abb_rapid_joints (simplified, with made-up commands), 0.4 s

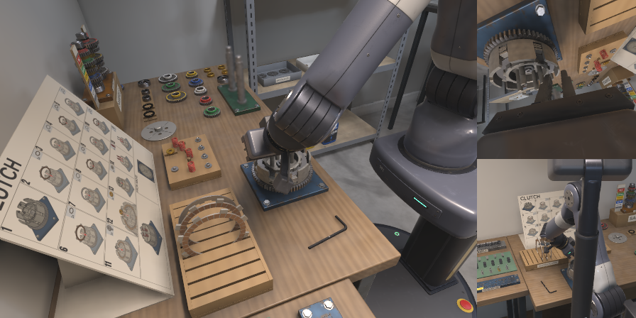R joints -10 34 100 -49 61 -48, 470 -81 974, 7 -66 -75, 100 0 8, 20. Torso joints 525. Base. Camera 635 364 1344, -20 -76 -63, -95 31 -8
MoveAbsJ [-9.5,34.3,99.9,-49.5,60.6,-47.7], v10, fine, tool0;
g_MoveTo 20.3;
Set_torso [525.1];
Set_base [0.0,0.0,0.0];

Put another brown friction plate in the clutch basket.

MoveAbsJ [-15.6,34.6,88.3,-47.2,70.8,-48.7], v300, fine, tool0;
g_MoveTo 32.0;
Set_base [-0.1,0.1,0.0];
